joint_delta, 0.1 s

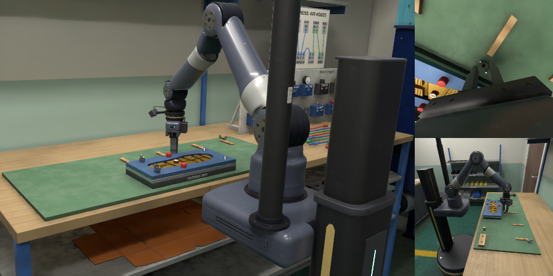R joints 3 49 79 0 52 -51, 562 -23 42, -1 0 -100, 74 -67 -1, 28. Torso joints 522. Base. Camera -616 796 457, 75 -62 -24, -63 -78 4

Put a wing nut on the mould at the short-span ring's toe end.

R500514506500476504500 B500500500
